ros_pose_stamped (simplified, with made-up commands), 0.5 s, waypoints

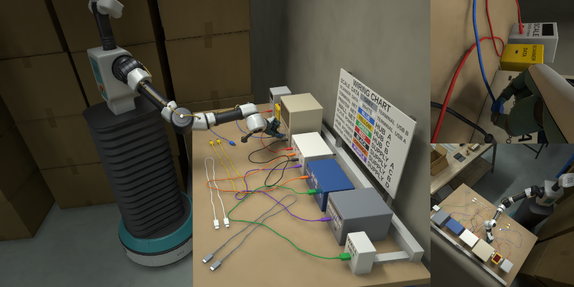R 539 -587 886, 63 -34 -70, 52 85 6, 4, tips 15 35 125, 16 61 126, 7 45 62, -10 43 55, -22 42 51. Base. Camera -354 -1494 1658, 43 73 -53, 83 -56 -10
pose: {position: {x: 0.5389, y: -0.5871, z: 0.8859}, orientation: {x: 0.261, y: 0.883, z: -0.079, w: 0.382}}
gripper: {position: 0.0036}
thumb: {thumb_x: 0.0148, thumb_y: 0.0346, thumb_z: 0.1248}
index: {index_x: 0.0164, index_y: 0.0612, index_z: 0.1259}
middle: {middle_x: 0.0068, middle_y: 0.0453, middle_z: 0.0624}
ring: {ring_x: -0.0101, ring_y: 0.0429, ring_z: 0.0554}
little: {little_x: -0.0220, little_y: 0.0417, little_z: 0.0506}
base: {forward: 0.0000, left: 0.0000, turn_left: 0.000}

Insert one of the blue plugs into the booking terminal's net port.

pose: {position: {x: 0.5434, y: -0.5909, z: 0.8868}, orientation: {x: 0.261, y: 0.883, z: -0.079, w: 0.382}}
gripper: {position: 0.0000}
thumb: {thumb_x: 0.0182, thumb_y: 0.0573, thumb_z: 0.1159}
index: {index_x: 0.0191, index_y: 0.0398, index_z: 0.1177}
middle: {middle_x: 0.0068, middle_y: 0.0453, middle_z: 0.0623}
ring: {ring_x: -0.0108, ring_y: 0.0435, ring_z: 0.0554}
little: {little_x: -0.0215, little_y: 0.0417, little_z: 0.0507}
